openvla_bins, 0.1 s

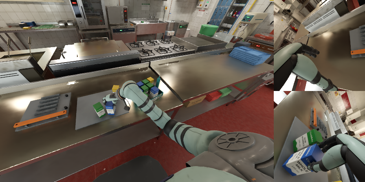R -162 81 566, -22 54 81, -97 -19 -13, 39, tips 13 17 107, 19 69 107, 2 70 109. L -618 89 216, -3 71 71, 88 35 -32, 81, tips 13 10 103, 18 -89 104, 3 -90 105. Base. Head -22 41. Camera 568, 3 -71 -71

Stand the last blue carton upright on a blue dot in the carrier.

129 117 116 128 128 128 78 128 128 128 128 128 128 128 128 128 128 128 128 128 128 128 255 128 128 128 128 128 128 128 128 128 128 128 128 128 128
